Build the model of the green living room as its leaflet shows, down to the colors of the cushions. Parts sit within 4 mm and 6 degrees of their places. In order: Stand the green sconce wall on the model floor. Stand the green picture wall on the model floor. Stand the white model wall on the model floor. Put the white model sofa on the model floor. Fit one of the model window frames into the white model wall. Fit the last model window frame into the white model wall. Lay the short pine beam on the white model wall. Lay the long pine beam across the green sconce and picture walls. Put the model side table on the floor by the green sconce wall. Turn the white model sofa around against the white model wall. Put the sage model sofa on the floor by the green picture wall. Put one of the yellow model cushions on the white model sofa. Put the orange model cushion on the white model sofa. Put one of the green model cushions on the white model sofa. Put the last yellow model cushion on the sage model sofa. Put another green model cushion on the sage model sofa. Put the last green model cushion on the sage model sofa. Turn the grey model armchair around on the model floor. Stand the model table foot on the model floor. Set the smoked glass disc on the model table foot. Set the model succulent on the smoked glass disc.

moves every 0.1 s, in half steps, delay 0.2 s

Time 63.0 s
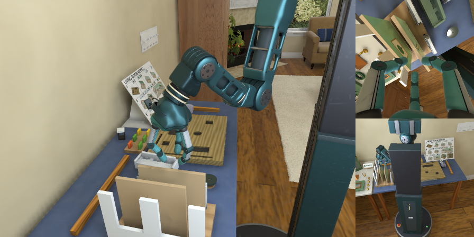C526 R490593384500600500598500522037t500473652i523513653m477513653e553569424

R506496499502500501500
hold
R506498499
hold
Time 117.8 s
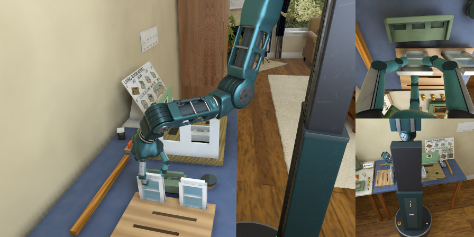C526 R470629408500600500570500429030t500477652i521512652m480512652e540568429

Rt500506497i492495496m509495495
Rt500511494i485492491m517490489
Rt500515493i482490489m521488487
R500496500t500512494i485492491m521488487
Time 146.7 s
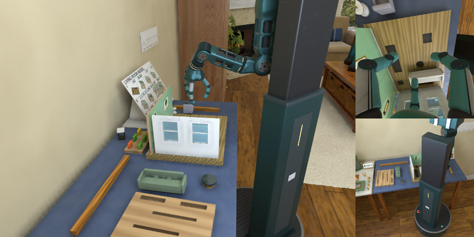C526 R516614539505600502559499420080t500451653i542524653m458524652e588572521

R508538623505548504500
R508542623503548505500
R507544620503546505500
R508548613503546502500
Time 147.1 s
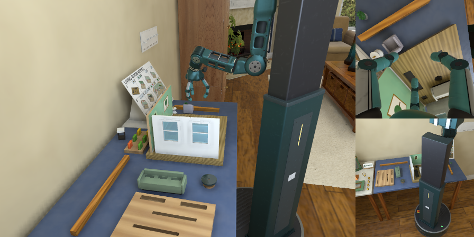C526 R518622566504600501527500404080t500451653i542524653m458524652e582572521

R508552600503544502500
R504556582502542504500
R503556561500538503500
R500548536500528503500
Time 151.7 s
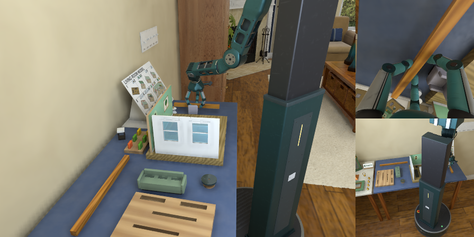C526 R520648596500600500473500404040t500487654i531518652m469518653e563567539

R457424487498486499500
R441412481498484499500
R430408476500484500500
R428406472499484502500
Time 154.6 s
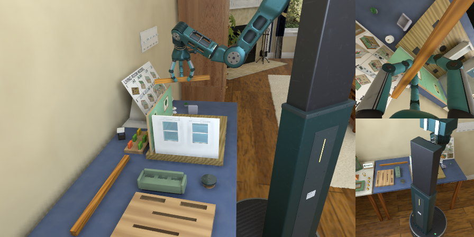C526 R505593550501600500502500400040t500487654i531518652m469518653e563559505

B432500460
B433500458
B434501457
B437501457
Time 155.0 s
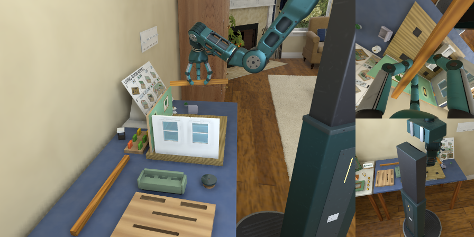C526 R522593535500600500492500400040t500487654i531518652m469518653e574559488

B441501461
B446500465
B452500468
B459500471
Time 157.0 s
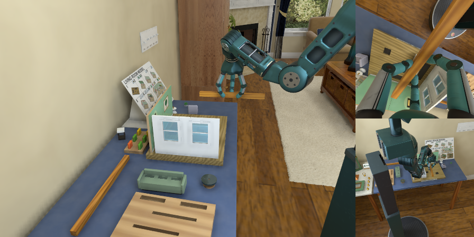C526 R553600504500600499470500405040t500487654i531518652m469518653e593567446

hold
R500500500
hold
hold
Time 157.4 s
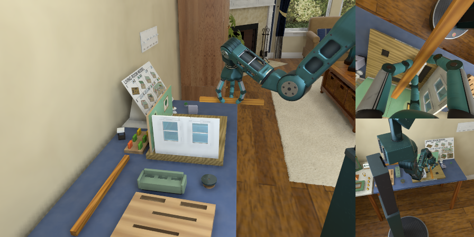C526 R553604504500600500470500405040t500487654i531518652m469518653e593571447

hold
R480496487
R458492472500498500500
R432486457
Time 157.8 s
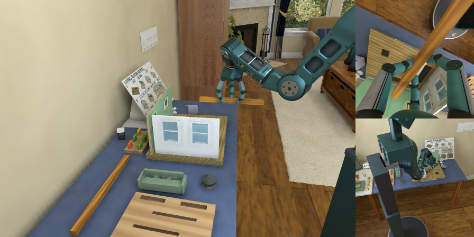C526 R552604504500600500470500405040t500487654i531518652m469518653e593571447

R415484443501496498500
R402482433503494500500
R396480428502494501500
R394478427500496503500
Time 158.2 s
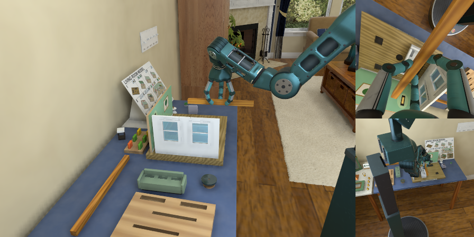C526 R536601494501600501472501404040t500487654i531518652m469518653e585568444

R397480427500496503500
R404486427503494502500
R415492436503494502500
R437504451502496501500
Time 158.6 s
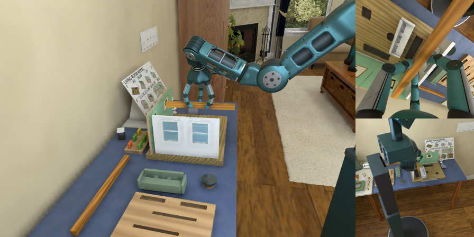C526 R511597475500600502476502403040t500487654i531518652m469518653e567557437

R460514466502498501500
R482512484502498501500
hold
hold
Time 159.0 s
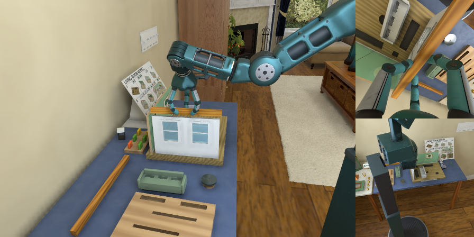C526 R501599467500600504479504402040t500487654i531518652m469518653e561552433

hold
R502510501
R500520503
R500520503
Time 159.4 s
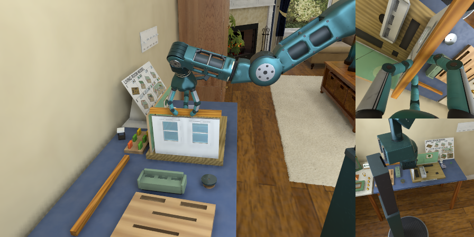C526 R501599468499600504479504402040t500487654i531518652m469518653e561552433

R499514502
R500514500
R500514500
R501510498
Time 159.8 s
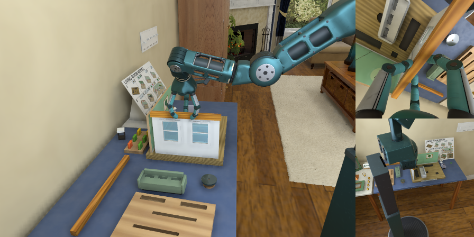C526 R501603468499600504479504402040t500487654i531518652m469518653e561552433

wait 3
Rt500508497i499500501m501500500
Rt500499500i500500501
Ri501500500m499500500
Rt500499499i501501499m499501500
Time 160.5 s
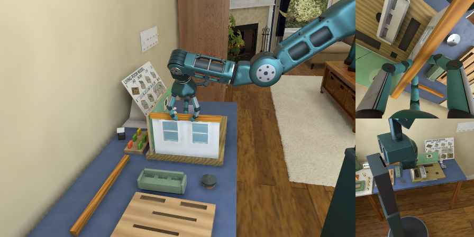C526 R501605468499600504479504402042t500486654i532518652m469518653e562552433

Rt500499499i502501499m498501500
Rt500498500i503502500m497502500
Rt500488499i509505501m492505500
Rt500480499i513507501m489507500
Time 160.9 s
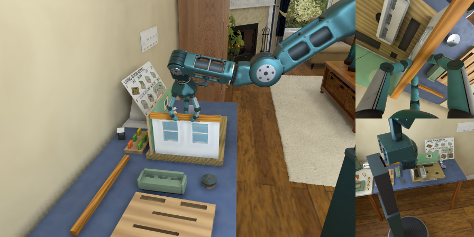C526 R501605468499600504479504402045t500483654i533519652m467519653e562553433

Rt500480499i515509501m486508500
Rt500477499i515509500m486508500
Ri509505499m491505499
Ri504502499m497502499
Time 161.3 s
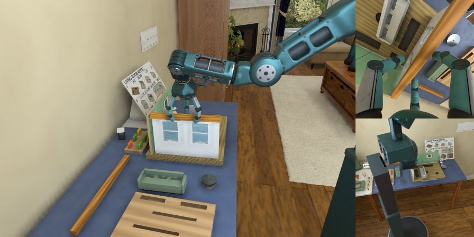C526 R501605468499600504479504402079t500463653i547527653m455526653e562553433

Ri499499500m501499500
Ri497498500m503498500
Ri496498500m504498500
Ri496498500m504498500
Ri496498500m504498500
Ri496498500m504498500
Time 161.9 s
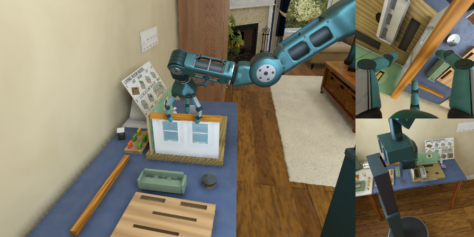C526 R501605468499600504479504402092t500450652i550529652m452528652e562553433

R500490500i496498500
R500470500i496498500m502499500
R503458502i497498500
R509460505497502500500
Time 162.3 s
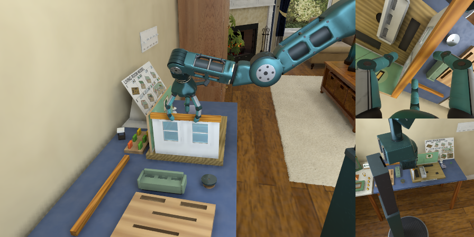C526 R501603468499600504479504402086t500450652i546526652m456526652e562552433

R524470511497504500500
R546480523497506498500
R568492533495508496500
R587502538498510496500
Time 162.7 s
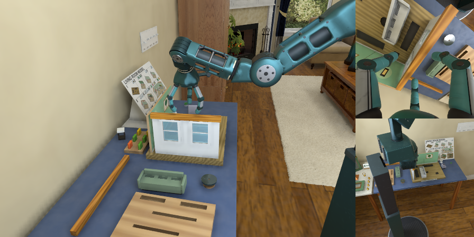C526 R504595470499600503477503403084t500450652i544525652m456525652e562553434

R600516535498512496500
R601530526498512496500
R603542515500514497500
R608554506501516498500
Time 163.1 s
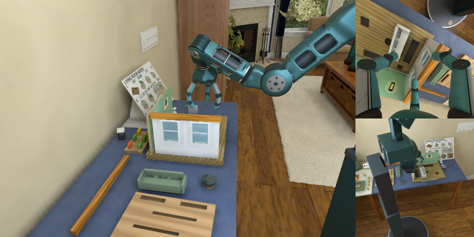C526 R524597477501600501469501405084t500450652i544525652m456525652e573562437

R610562500503516500500
R609564494503516500500
R610566490503516500500
R608566488503518500500
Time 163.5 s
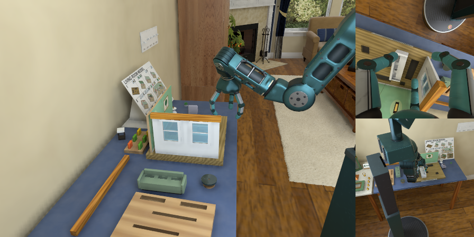C526 R548609478501600502458502409084t500450652i544525652m456525652e592575434

R604564487502518501500
R595558488502514501500
R579546491503512500500
R556534493503510500500
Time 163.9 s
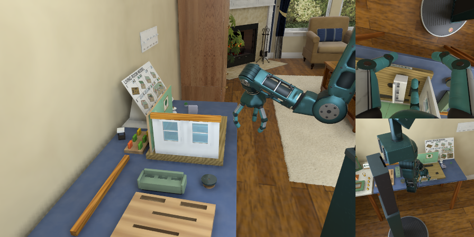C526 R571624476500600503447503416084t500450652i544525652m456525652e613582425

R534520496
R514508498
hold
hold
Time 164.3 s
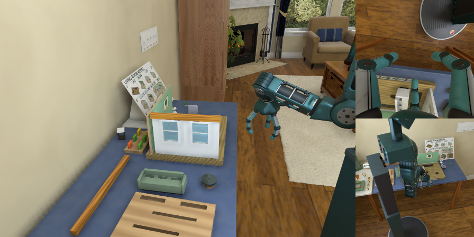C526 R582630474500600504442503419084t500450652i544525652m456525652e624584418

B500500502
B500500510
B500500522
R498500499 B500500534
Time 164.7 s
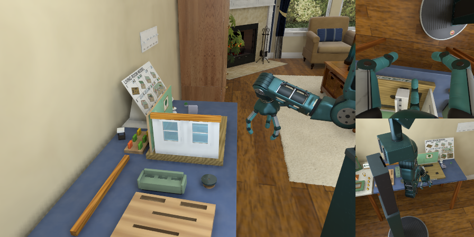C526 R582630474501600504442504418084t500450652i544525652m456525652e624584418

B500500544
B500500553
B500500561
R498500499 B500500567
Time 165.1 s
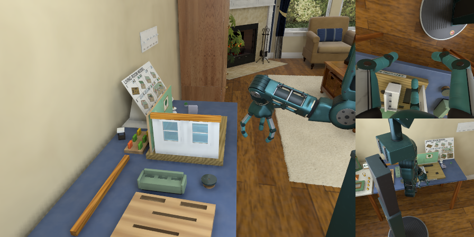C526 R574630469500600504452504412084t500450652i544525652m456525652e622584418

B500500572
B500500575
B500500577
B500500577
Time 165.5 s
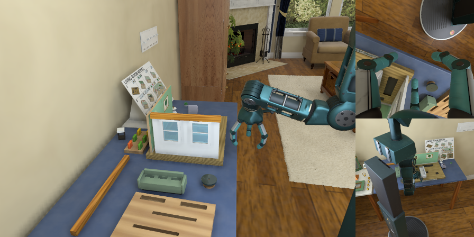C526 R558630454499600504474504403084t500450652i544525652m456525652e616584416

B500500575
B500500571
B500500566
B500500559
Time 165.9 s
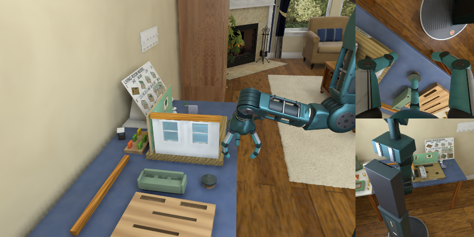C526 R547630436498600504497504400084t500450652i544525652m456525652e612584413

B500500550
R502500501 B500500541
B500500530
B500500519
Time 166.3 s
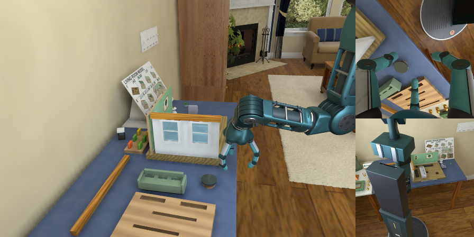C526 R542630424498600504512504401084t500450652i544525652m456525652e610584411

B501500509
R500500503 B505500506
B514500513
B526500524
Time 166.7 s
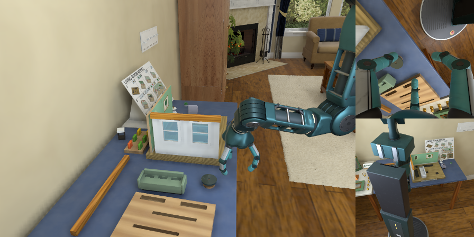C526 R541630420498600504517504401084t500450652i544525652m456525652e610584410

B537501535
R493504502 B546502545
B553502551
B559503555
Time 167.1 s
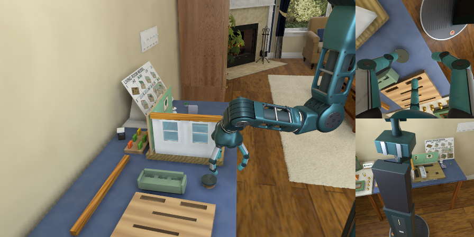C526 R530630421497600503525504403084t500450652i544525652m456525652e601584416

R498500499 B563503561
B565504562
B565504562
B563504559
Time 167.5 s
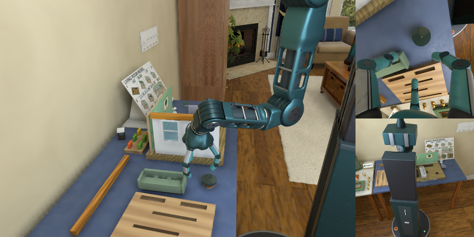C526 R506630419497600503541504409084t500450652i544525652m456525652e578584426

B559503555
B554503550
B547502544
B538502535
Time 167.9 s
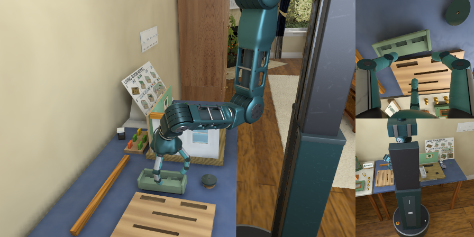C526 R481630414497600502557504418084t500450652i544525652m456525652e551584433

B528501526
B517501515
R504498501
hold
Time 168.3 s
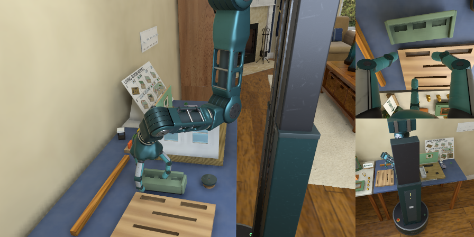C526 R468630408497600502565503424084t500450652i544525652m456525652e534584435

hold
hold
R497500500
hold
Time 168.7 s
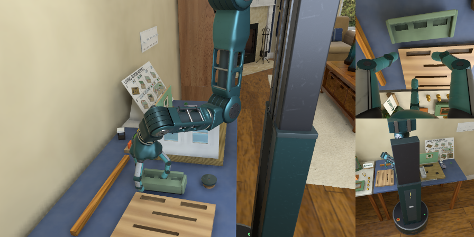C526 R468630408496600502565504424084t500450652i544525652m456525652e532584435

hold
hold
R499500502 B500500500
R481504508500506500500t500503500i497498500m503498500
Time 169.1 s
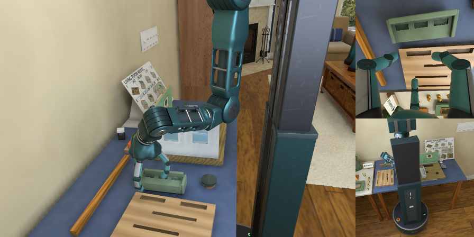C526 R468630408496600502565504424084t500450652i544525652m456525652e532584435

R456512517500512500500t500506499i492495499m508495499
R428520527501518498500t500502500i498499500m502499500
R406524533501524498500t500498500i502501500m499501500
R394526541498528499500
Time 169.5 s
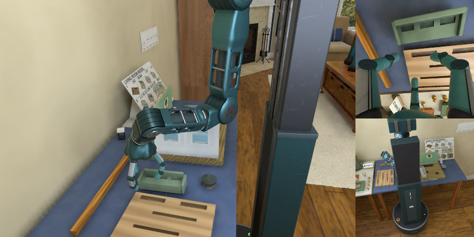C526 R459633412497600502559503419074t500454652i539522652m461522652e526583432

R390526546498528499500t500498500
R396526545498528499500
R407524541499526502500
R433520531499522502500
